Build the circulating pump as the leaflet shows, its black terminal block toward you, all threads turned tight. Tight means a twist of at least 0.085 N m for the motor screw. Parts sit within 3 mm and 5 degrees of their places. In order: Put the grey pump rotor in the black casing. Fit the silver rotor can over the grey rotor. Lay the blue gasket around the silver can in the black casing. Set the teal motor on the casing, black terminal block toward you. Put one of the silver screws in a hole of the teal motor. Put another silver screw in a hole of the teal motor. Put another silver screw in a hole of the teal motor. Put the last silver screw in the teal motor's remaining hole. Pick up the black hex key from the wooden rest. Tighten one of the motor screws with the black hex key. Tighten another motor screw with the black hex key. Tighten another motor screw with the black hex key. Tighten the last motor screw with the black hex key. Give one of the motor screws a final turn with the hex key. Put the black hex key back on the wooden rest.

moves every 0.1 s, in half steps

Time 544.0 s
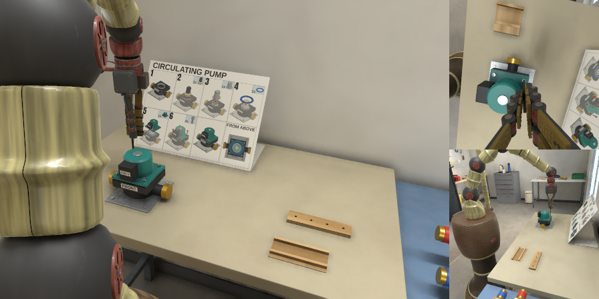C529 R443612469500600500522500598004e453488378

R497496490498628500500
R495496491498626500500
R495496493498618502500
R497496492500578502500
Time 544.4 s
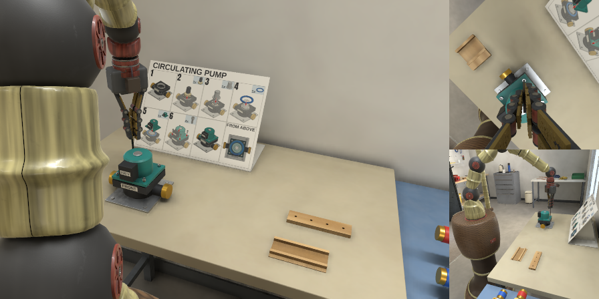C529 R442612467500600500589500546004e452487377

hold
R499496496498506500500
hold
Re498496518
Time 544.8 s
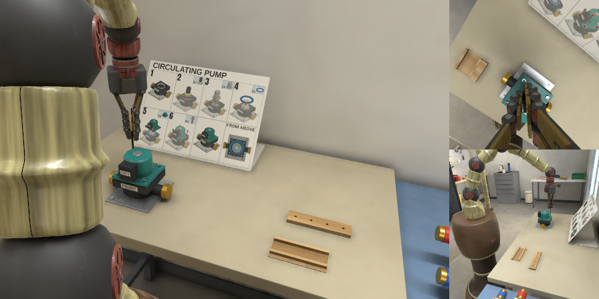C529 R442612467500600500594500533004e452488377

hold
R501496496500500500500
hold
hold
R501488496500492500500
